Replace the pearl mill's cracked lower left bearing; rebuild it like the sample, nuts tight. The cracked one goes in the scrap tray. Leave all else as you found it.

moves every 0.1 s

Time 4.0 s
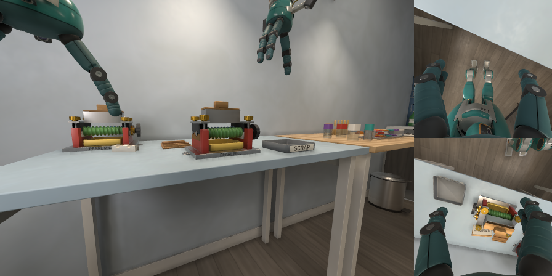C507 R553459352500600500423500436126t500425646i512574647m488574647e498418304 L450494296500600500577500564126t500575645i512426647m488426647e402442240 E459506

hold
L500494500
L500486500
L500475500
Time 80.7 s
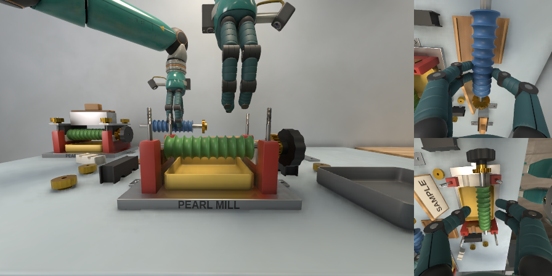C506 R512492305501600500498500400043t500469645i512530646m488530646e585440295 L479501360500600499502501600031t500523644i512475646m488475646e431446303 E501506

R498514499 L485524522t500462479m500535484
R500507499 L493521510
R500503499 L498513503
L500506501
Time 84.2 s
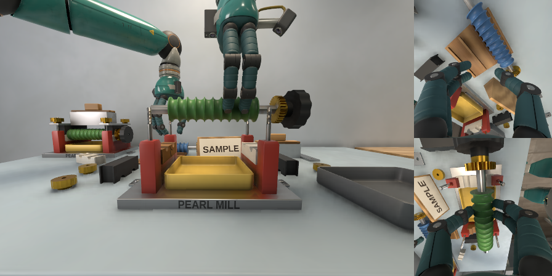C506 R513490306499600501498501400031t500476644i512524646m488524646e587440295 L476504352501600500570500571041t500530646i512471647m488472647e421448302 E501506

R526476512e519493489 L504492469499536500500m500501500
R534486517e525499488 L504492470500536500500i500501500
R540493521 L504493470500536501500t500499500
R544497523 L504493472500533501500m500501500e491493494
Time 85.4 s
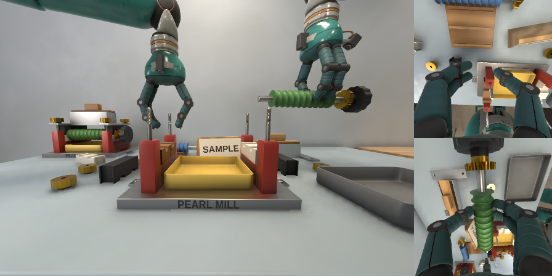C506 R567483334499600500498500400031t500476644i512524646m488524646e614445279 L479499332499600500600501497038t500528646i512473647m488473647e413445298 E501506

R536507518
R524515512
R512519507
R503512502
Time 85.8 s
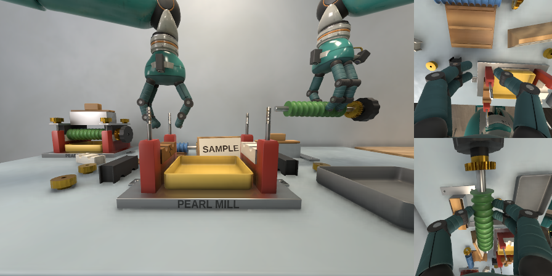C506 R578489339499600500498500400031t500476644i512524646m488524646e617448277 L479499332499600500600501497038t500528646i512473647m488473647e413445298 E501506

R501503500
hold
hold
R499499500
hold
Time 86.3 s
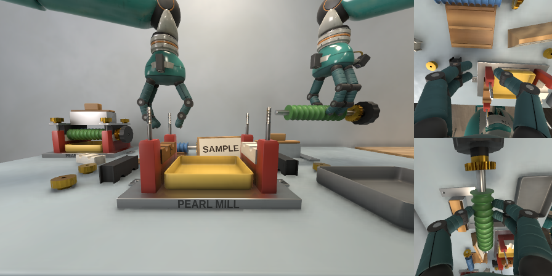C506 R579491339500600501498501400031t500476644i512524646m488524646e617449277 L479499332499600500600501498038t500528646i512473647m488473647e413445298 E501506

hold
R499499499
hold
R499498500
hold
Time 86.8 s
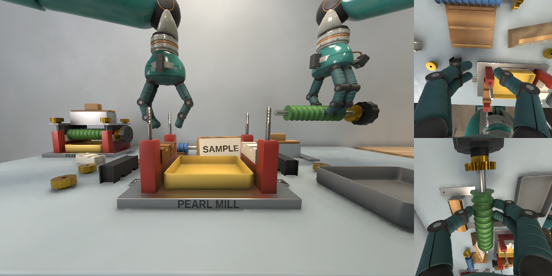C506 R578491339500600501498501400031t500476644i512524646m488524646e617449277 L479499332499600500600501498038t500528646i512473647m488473647e413445298 E501506

hold
L500489499
L500479497
L502474492
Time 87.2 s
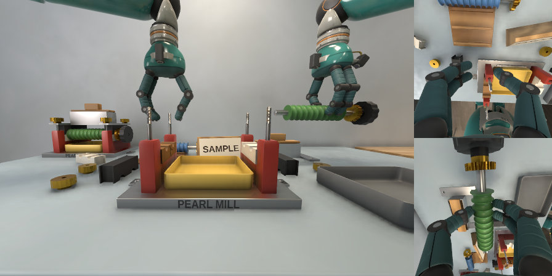C506 R578491339500600501498501400031t500476644i512524646m488524646e617449277 L479493331499600500600501498038t500528646i512473647m488473647e413443297 E501506

L503476485
L505488476
L506501468499500500500
L508512462e493498496
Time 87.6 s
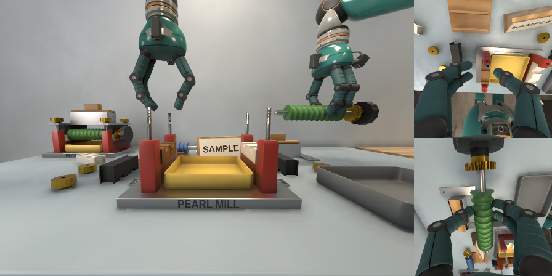C506 R578491339500600501498501400031t500476644i512524646m488524646e617449277 L481490320499600500600501498038t500528646i512473647m488473647e412440295 E501506

L507518462499501500500e494499497
L505519473
L503517486
L501512494
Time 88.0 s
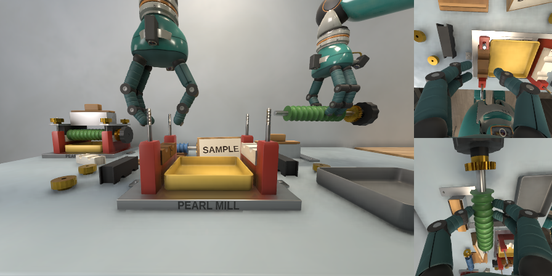C506 R578491339500600501498501400031t500476644i512524646m488524646e617449277 L483498310499600499600501497038t500528646i512473647m488473647e410441295 E501506

L501507497
hold
hold
Rt500539478i500466484m500467485
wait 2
L499511499500500499500
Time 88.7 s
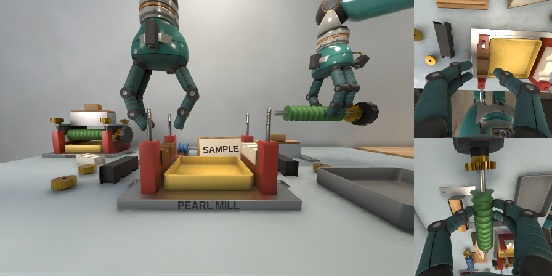C506 R578491339500600501498501400031t500476644i512524646m488524646e617449277 L483499310499600499600501497038t500528646i512473647m488473647e410442295 E501506

L499522498500499499500
L499526499
L500522499t500497500i500503500m500503500
L500515499t500494499i500505499m500505499
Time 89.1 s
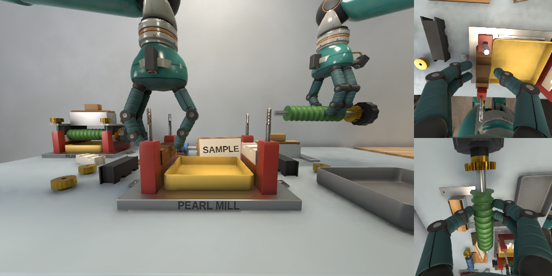C506 R578491339500600501498501400031t500476644i512524646m488524646e617449277 L483509309500600499600500498038t500528645i512473647m488473647e409446296 E501506

L500507500t500498500i500502500m500502500
L500503500t500492498i500506499m500507499
Lt500501500i500499500m500499500
hold
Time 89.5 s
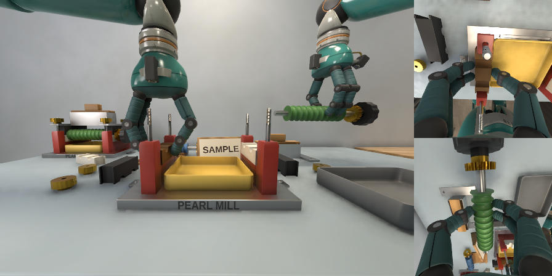C506 R578491339500600501498501400031t500476644i512524646m488524646e617449277 L483511309500600499600500497027t500522644i512478646m488478646e409448297 E501506

Lt500498501i500503501m500503501
hold
Lm500505500
Lt500499500i500501500m500501500
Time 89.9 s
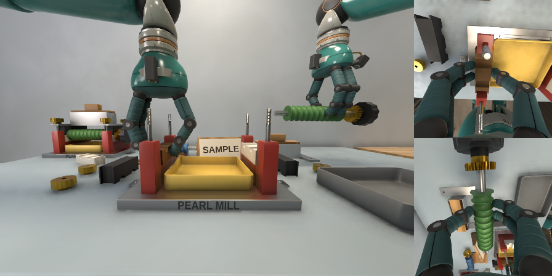C506 R578491339500600501498501400031t500476644i512524646m488524646e617449277 L483511309500600499600500497025t500521646i512479647m488480647e409448297 E501506

Lt500485494i500511496m500512496
Lt500472486i500521491m500522491
Lt500469483i500525489m500525488
Lt500473486i500522491m500523490
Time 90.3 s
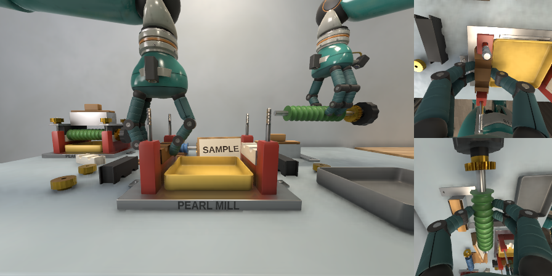C506 R578491339500600501498501400031t500476644i512524646m488524646e617449277 L483511309500600499600500497021t500519644i512481646m488481646e409448297 E501506

Li500523491
hold
L500497500i500522491
L500487500
L500476499
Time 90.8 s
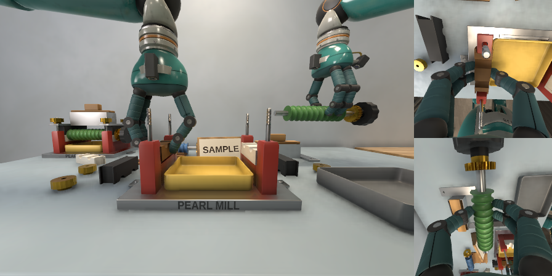C506 R578491339500600501498501400031t500476644i512524646m488524646e617449277 L483508309500600499600500497021t500518644i512481646m488481646e409447296 E501506

L500468499e499482493
L500464499
L502462499500500500500
L507463498
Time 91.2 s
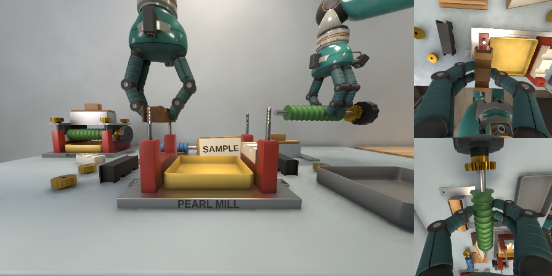C506 R578491339500600501498501400031t500476644i512524646m488524646e617449277 L483493309500600499600500498021t500518644i512481646m488481646e410439294 E501506

L523475496
L540487493
L551495491e546490511
L555497490e552490509
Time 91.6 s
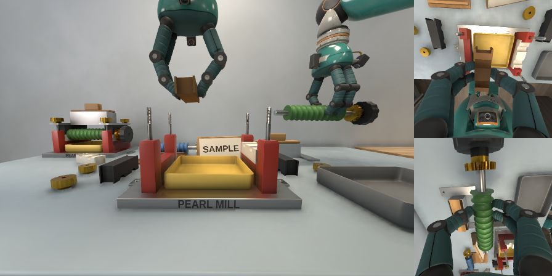C506 R578491339500600501498501400031t500476644i512524646m488524646e617449277 L498486306500600499600500497021t500518644i512481646m488481646e424434297 E501506

L556499490e553494507
L556499490t500474488e553497504
L556499490e554498500
L555499490e553497495
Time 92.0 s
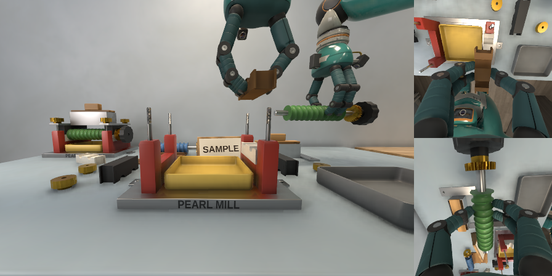C506 R578491339500600501498501400031t500476644i512524646m488524646e617449277 L522486302500600499600500497021t500519644i512481646m488481646e448432298 E501506

L554499490
L554499490
L554499490
L554500490
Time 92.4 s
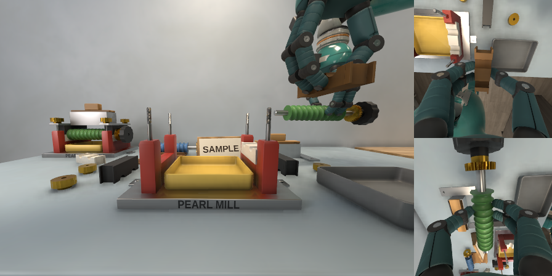C506 R578491339500600501498501400031t500476644i512524646m488524646e617449277 L546485298500600499600500497021t500519644i512481646m488481646e472433293 E501506

L549504491501500499500t500475488i500521491m500522491
L543510492
L534520495
L525529497
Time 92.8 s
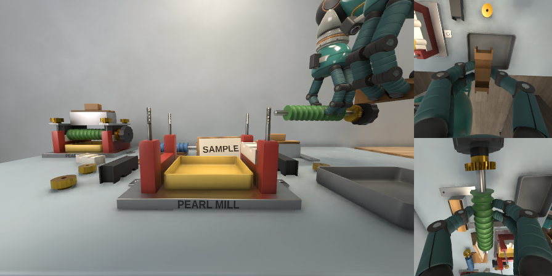C506 R578491339500600501498501400031t500476644i512524646m488524646e617449277 L565490294500600499600500497021t500519644i512481646m488481646e491438284 E501506

L516539498501500500500
L508542499
L503536499
L500525500
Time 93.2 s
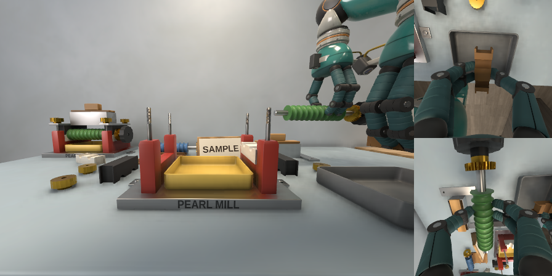C506 R578491339500600501498501400031t500476644i512524646m488524646e617449277 L569506293500600500600500497021t500519644i512481646m488481646e495447284 E501506

L500515500
L500507500
L500503500
hold
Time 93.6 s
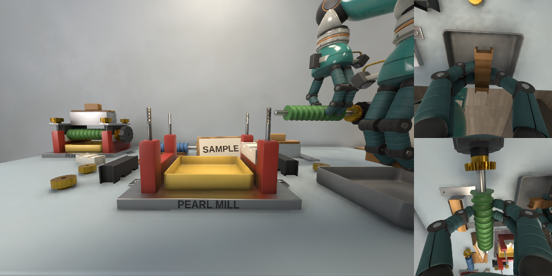C506 R578491339500600501498501400031t500476644i512524646m488524646e617449277 L569511293500600500600500497021t500519644i512481646m488481646e495449285 E501506

hold
hold
hold
L499507502
L499515503500500501500
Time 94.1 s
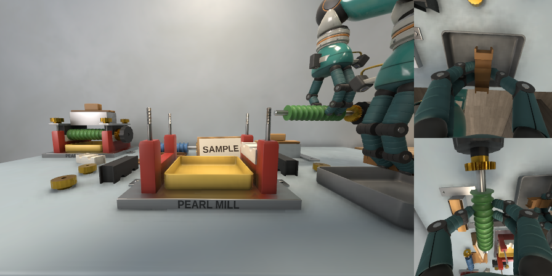C506 R578491339500600501498501400031t500476644i512524646m488524646e617449277 L569513294500600500600500497021t500519644i512481646m488481646e495450286 E501506

L499519503
L500519501
L500516500
L500512500t500481492i500516494m500517494
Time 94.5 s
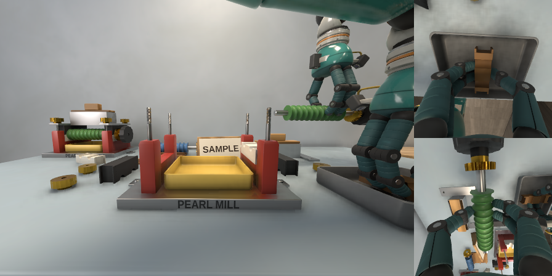C506 R578491339500600501498501400031t500476644i512524646m488524646e617449277 L569521295499600500600501497021t500519644i512481646m488481646e496454286 E501506

L500506500t500493498i500506498m500506498
Lt500501500i500499500m500499500
Lt500502500i500498500m500498500
Lt500503500i500497500m500497500
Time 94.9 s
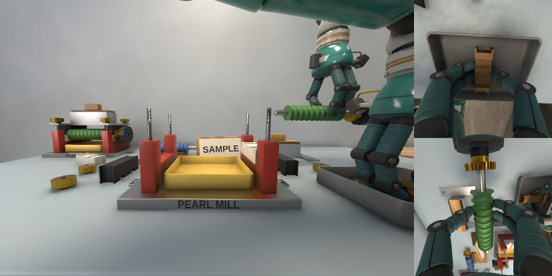C506 R578491339500600501498501400031t500476644i512524646m488524646e617449277 L569522295499600500600501497025t500521645i512479646m488479647e496455287 E501506

Lt500503500i500496500m500496500
L500498500t500507500i500494500m500494500
L500488500
L500476500
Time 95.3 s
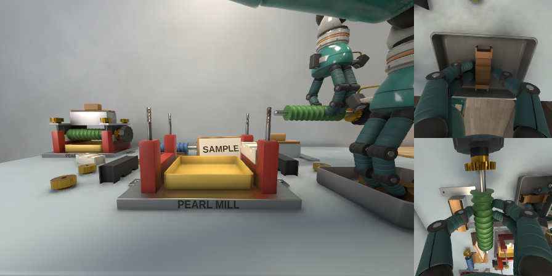C506 R578491339500600501498501400031t500476644i512524646m488524646e617449277 L569518295499600500600501497037t500528645i512474646m488474647e496454286 E501506

L500463500
L499454499t500500501
L499449499499500500500
L497449500
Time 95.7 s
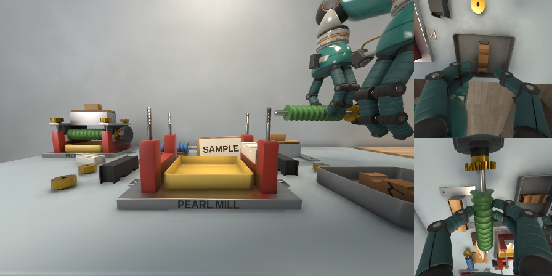C506 R578491339500600501498501400031t500476644i512524646m488524646e617449277 L569498295499600499600501497039t500528646i512473646m488473647e496445283 E501506

L492455502500498500500
L485462505500496500500
L475472508500494500500
L467482510500493500500
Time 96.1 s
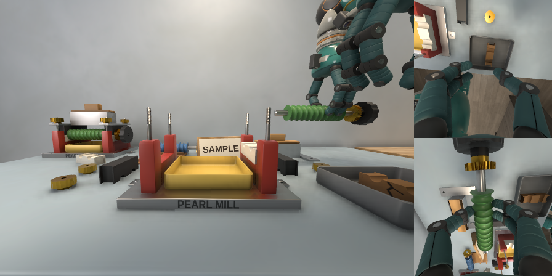C506 R578491339500600501498501400031t500476644i512524646m488524646e617449277 L561484297499600500600501504038t500528646i512473646m488473647e490437284 E501506

L459491513500491500500e458484520
L453499516500489500500
L449503517499488500500
Rt500539479i500465483m500466484 L447504517499488500500
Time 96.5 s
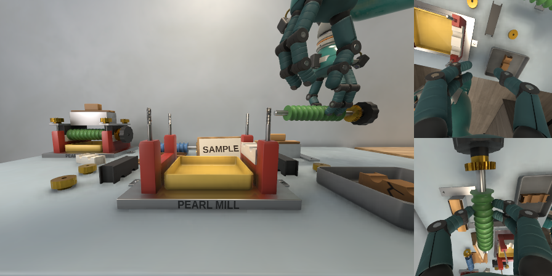C506 R578491339500600501498501400031t500476644i512524646m488524646e617449277 L541483304500600499598500520038t500528646i512473646m488473647e470432293 E501506

L447504517500488501500
L448504517500488501500
L449503517500488500500
L447503518500487500500
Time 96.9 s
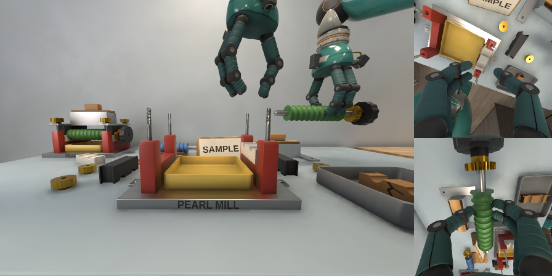C506 R578491339499600501498501400031t500476644i512524646m488524646e617449277 L518485312500600500593500538038t500528646i512473646m488473647e447432298 E501506

L447504517499488500500
L447504517499488501500e454502496
L448504517500488501500e458501493
L449503516500488500500e458503491
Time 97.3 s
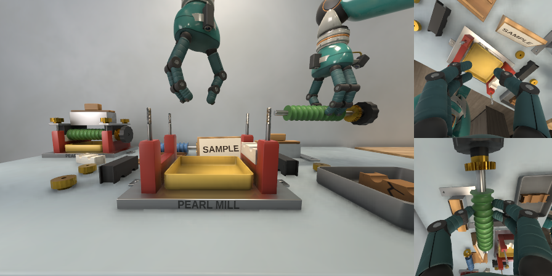C506 R578491339500600501498501400031t500476644i512524646m488524646e617449277 L495487319500600499584500554038t500528646i512473646m488473647e427433297 E501506

L449504516500488500500e458505489
L448504517500488500500e462505488
L447504517500488501500
L448503517500488501500
